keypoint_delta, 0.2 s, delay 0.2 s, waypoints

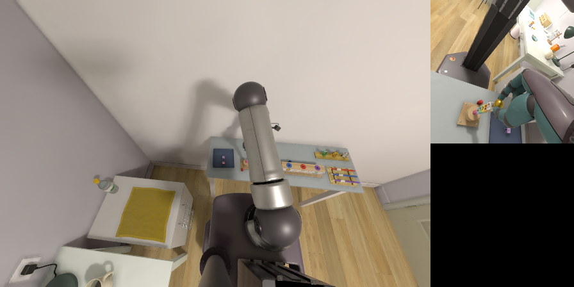R 209 803 430, 0 100 0, -36 0 -93, 6, tips 15 31 124, 16 59 125, 7 45 63, -10 43 55, -22 42 51. Base. Head 5 59. Camera 997, 0 85 52, 100 0 0

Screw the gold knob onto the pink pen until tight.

R501506499497499495502499507t502519493i503483493m500500500r500500500l500500500 B501500500 E501498
